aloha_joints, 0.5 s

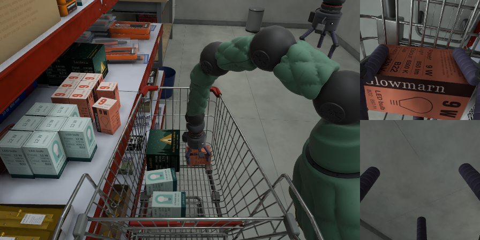R joints -31 34 6 92 -20 60 43, 493 55 1091, 0 0 -100, 0 100 0, 102. L joints 47 55 37 58 -24 21 14, 409 463 593, 2 -11 -99, -64 76 -9, 87. Torso joints 265. Camera -471 515 1474, 80 3 -60, 6 -100 2
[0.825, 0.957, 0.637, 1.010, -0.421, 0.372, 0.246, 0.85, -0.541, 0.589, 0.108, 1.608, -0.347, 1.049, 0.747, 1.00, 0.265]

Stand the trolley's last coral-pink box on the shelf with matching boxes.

[0.809, 0.807, 0.670, 1.119, -0.419, 0.383, 0.258, 0.83, -0.541, 0.587, 0.108, 1.610, -0.347, 1.048, 0.747, 1.00, 0.265]
